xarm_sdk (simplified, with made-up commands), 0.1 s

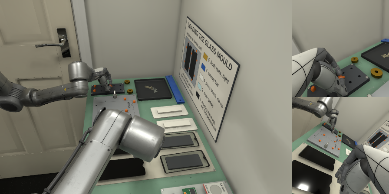R 639 -58 92, 2 12 -99, 17 98 12, 0, tips 22 47 87, 19 51 134, 7 47 80, -11 44 72. L 561 430 16, 42 11 -90, -19 -96 -20, 1, tips 18 -38 122, 19 -62 124, 7 -47 77, -11 -44 68. Base. Camera 581 -498 611, 14 80 -58, 99 -15 2
right.set_servo_cartesian([638.5, -58.1, 92.0, 172.9, -0.2, 170.0])
right.set_gripper_position(0)
right.move_thumb(22.4, 47.3, 86.7)
right.move_index(19.1, 50.8, 134.3)
right.move_middle(6.6, 46.9, 80.4)
right.move_ring(-10.8, 43.7, 71.6)
left.set_servo_cartesian([561.1, 430.5, 15.6, -167.3, -22.4, -16.1])
left.set_gripper_position(5)
left.move_thumb(17.6, -37.7, 122.2)
left.move_index(18.9, -62.2, 123.6)
left.move_middle(6.8, -46.8, 77.0)
left.move_ring(-11.0, -43.5, 68.2)
base.move(0.0, 0.0, 0.0)

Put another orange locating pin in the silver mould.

right.set_servo_cartesian([638.5, -58.3, 92.0, 172.9, -0.2, 170.0])
right.set_gripper_position(1)
right.move_thumb(22.6, 47.9, 86.9)
right.move_index(19.0, 51.8, 134.9)
right.move_middle(6.5, 46.7, 80.4)
right.move_ring(-10.8, 43.3, 71.7)
left.set_servo_cartesian([554.0, 405.7, 16.2, -164.8, -15.8, -22.4])
left.set_gripper_position(0)
left.move_thumb(17.5, -39.3, 121.8)
left.move_index(19.1, -60.4, 122.8)
left.move_middle(6.7, -46.8, 76.9)
left.move_ring(-11.0, -43.5, 68.1)
base.move(0.0, 0.1, 0.0)
